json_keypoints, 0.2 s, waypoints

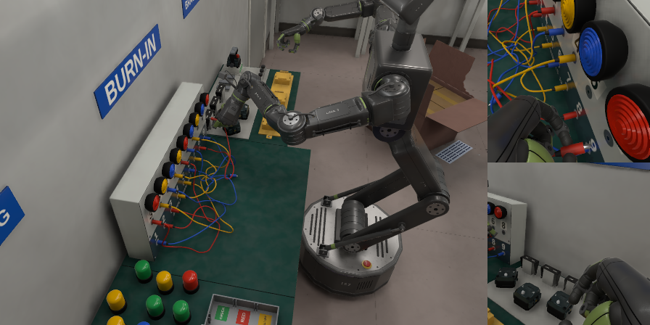R 440 -330 237, 13 55 -82, 92 24 31, 10, tips 18 29 106, 18 65 108, 7 43 74, -10 41 66, -21 39 59. L 654 122 137, 61 -31 -73, -2 -93 37, 1, tips 17 -35 106, 20 -56 108, 6 -45 62, -10 -43 56, -22 -42 51. Base. Camera 283 1298 1030, 15 -72 -67, -98 -21 1
{"right": {"points": [424.7, -395.9, 336.2, 426.3, -333.1, 232.8, 453.7, -325.9, 241.9], "thumb": [17.7, 29.1, 106.1], "index": [17.5, 64.5, 107.7], "middle": [6.6, 43.2, 74.1], "ring": [-9.7, 40.6, 66.1], "little": [-21.3, 39.5, 59.3]}, "left": {"points": [581.5, 158.5, 225.3, 654.0, 112.1, 141.1, 654.5, 131.4, 133.4], "thumb": [16.9, -34.6, 106.3], "index": [19.7, -55.9, 108.2], "middle": [6.4, -44.8, 62.2], "ring": [-9.9, -42.8, 55.6], "little": [-22.1, -41.9, 51.0]}, "base": [0.0, 0.0, 0.000]}

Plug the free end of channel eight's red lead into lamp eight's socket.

{"right": {"points": [424.4, -395.0, 336.4, 425.9, -332.4, 232.9, 454.3, -325.1, 242.3], "thumb": [17.7, 29.2, 106.0], "index": [17.3, 64.6, 107.7], "middle": [6.6, 43.4, 74.0], "ring": [-9.7, 39.9, 66.9], "little": [-20.7, 39.5, 58.7]}, "left": {"points": [596.6, 159.8, 220.1, 669.2, 113.9, 135.7, 669.7, 132.5, 128.3], "thumb": [18.1, -42.7, 102.2], "index": [20.5, -47.8, 104.0], "middle": [6.3, -44.9, 63.0], "ring": [-9.8, -42.2, 56.2], "little": [-21.7, -41.9, 51.0]}, "base": [0.1, 0.0, 0.000]}
